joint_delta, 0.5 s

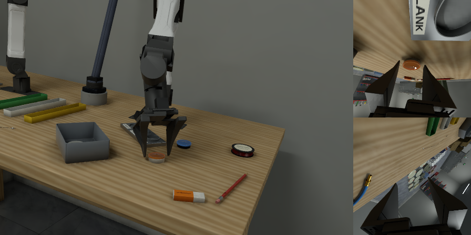R joints -39 -3 118 58 40 -32, 320 -363 915, 54 54 -64, -13 81 57, 75. L joints -17 -2 133 19 103 17, 355 419 819, 39 35 -85, -62 79 4, 58. Camera 1019 670 1119, -92 -29 -28, -33 94 12

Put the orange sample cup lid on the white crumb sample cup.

L544314510584554509499
